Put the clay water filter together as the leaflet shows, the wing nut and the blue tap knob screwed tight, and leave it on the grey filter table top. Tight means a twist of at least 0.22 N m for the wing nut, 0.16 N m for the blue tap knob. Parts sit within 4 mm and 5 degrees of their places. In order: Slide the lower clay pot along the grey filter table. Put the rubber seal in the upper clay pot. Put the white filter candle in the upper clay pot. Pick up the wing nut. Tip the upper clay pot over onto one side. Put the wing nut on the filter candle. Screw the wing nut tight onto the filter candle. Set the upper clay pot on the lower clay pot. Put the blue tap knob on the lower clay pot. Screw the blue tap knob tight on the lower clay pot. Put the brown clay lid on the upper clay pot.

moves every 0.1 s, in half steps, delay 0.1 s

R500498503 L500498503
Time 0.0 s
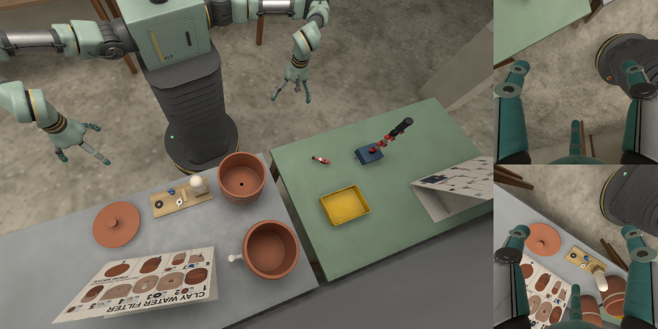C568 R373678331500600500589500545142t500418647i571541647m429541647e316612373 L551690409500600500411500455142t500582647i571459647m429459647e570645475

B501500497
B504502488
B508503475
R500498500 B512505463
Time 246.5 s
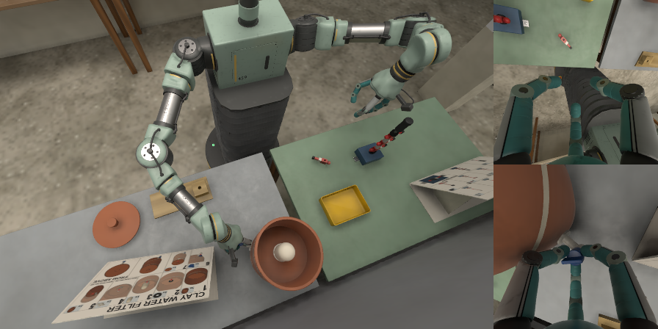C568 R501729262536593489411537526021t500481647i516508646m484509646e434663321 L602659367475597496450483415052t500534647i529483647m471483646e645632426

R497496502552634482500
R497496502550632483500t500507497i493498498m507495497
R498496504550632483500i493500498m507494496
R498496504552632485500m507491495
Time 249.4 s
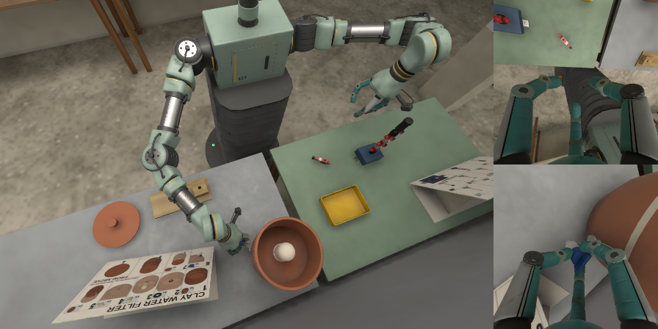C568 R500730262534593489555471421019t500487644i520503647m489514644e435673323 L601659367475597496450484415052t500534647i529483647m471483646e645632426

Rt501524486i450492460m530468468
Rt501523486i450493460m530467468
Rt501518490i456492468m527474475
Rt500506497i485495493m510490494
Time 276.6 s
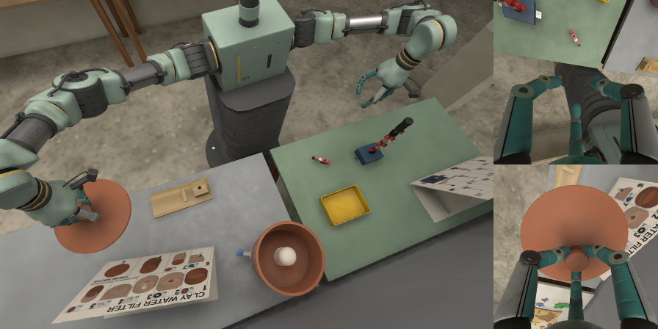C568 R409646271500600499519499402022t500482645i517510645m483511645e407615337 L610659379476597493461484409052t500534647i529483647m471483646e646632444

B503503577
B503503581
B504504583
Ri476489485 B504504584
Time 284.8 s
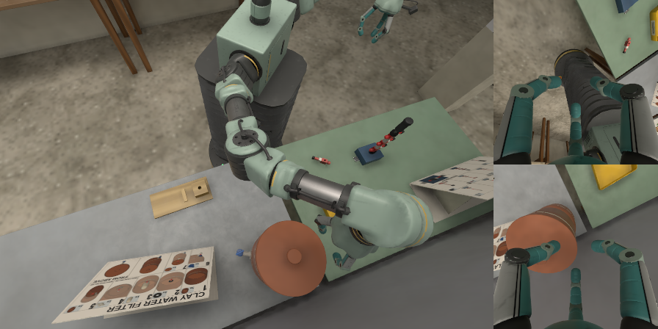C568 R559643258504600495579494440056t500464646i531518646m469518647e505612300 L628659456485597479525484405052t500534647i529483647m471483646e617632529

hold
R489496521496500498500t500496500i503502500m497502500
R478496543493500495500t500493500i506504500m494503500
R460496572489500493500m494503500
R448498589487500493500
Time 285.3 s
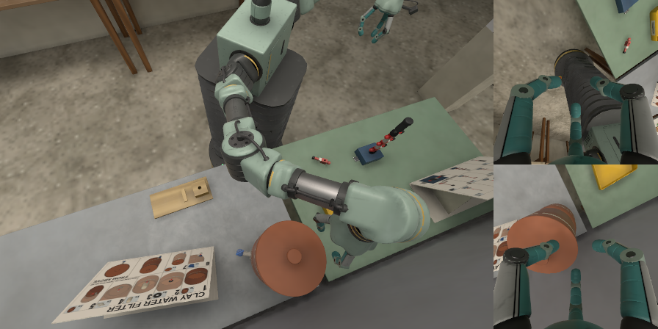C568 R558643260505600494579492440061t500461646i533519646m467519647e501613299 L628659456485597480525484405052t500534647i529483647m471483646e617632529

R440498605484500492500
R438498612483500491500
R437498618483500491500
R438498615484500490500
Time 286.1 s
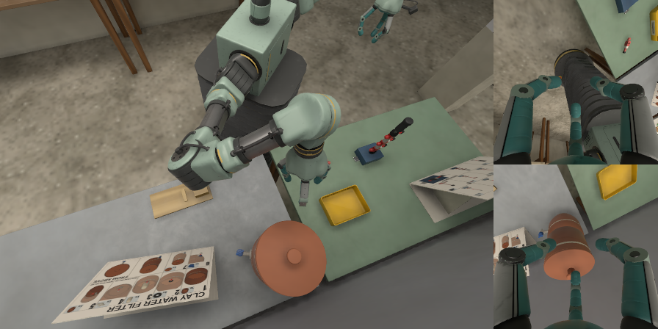C568 R541643293515596475578473443069t500458646i537521646m463521647e473623297 L628659456485597479525484405052t500534647i529483647m471483646e617632529

hold
hold
hold
hold
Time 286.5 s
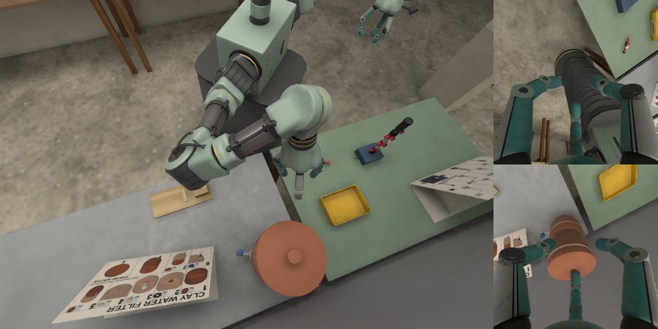C568 R539643295516595474577472443069t500458646i537521646m463521647e472624297 L628659456485597479525484405052t500534647i529483647m471483646e617632529

hold
hold
hold
hold
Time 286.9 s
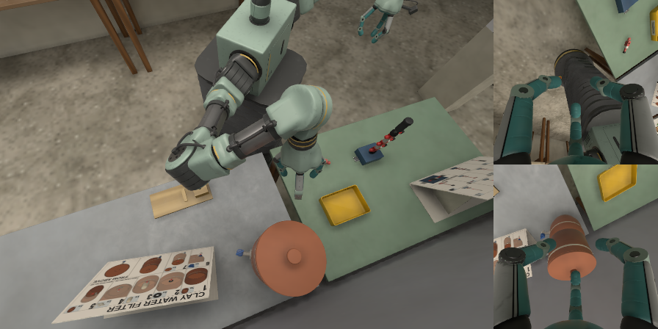C568 R539643295516595474577472443069t500458646i537521646m463521647e472624297 L628659456485597479525484405052t500534647i529483647m471483646e617632529

hold
hold
hold
hold
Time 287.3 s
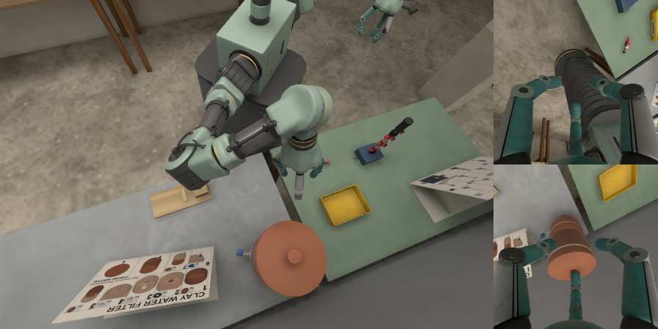C568 R539643295516595475577472443069t500458646i537521646m463521647e472624297 L628659456485597479525484405052t500534647i529483647m471483646e617632529

done
